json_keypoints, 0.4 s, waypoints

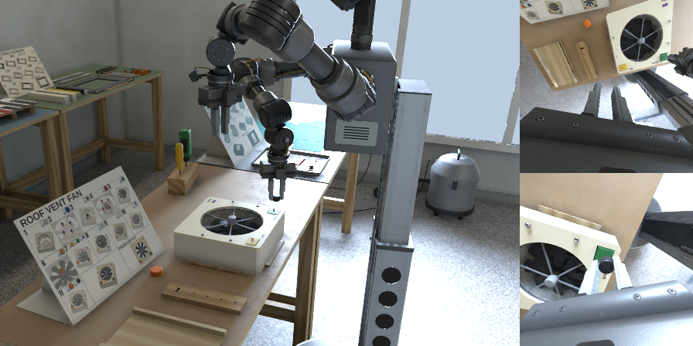R 277 34 150, 0 0 -100, -94 -35 0, 25. L 404 317 454, 0 0 -100, -61 -79 0, 20. Base. Camera 114 1628 878, 13 -92 -38, -99 -15 3
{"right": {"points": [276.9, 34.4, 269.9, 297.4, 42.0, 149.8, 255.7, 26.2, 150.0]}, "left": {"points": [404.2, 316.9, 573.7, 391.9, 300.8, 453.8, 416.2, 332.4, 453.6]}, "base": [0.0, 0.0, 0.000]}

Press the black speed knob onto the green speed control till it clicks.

{"right": {"points": [281.3, 44.1, 259.4, 290.6, 47.9, 139.4, 271.9, 40.8, 139.4]}, "left": {"points": [404.1, 316.4, 574.0, 391.8, 300.3, 454.0, 416.1, 331.8, 453.9]}, "base": [0.1, 0.0, 0.000]}
